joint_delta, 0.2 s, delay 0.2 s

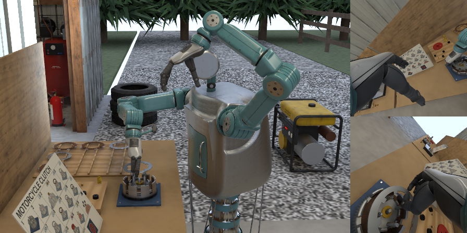R joints 93 11 -83 99 75 -60 16, 433 108 116, 0 0 -100, 29 96 0, 5, tips 18 32 107, 19 60 108, 7 43 70. L joints 22 130 42 101 -52 93 -145, 325 306 496, 0 0 -100, -100 0 0, 96, tips 15 12 123, 21 -106 124, 4 -106 125. Torso joints 274. Base. Camera 777 1563 776, -31 -91 -28, -95 33 0

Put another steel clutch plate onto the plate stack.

R500494500500496499507496t500502498i500497499m500500500 L500499500500500500500500 B500500500
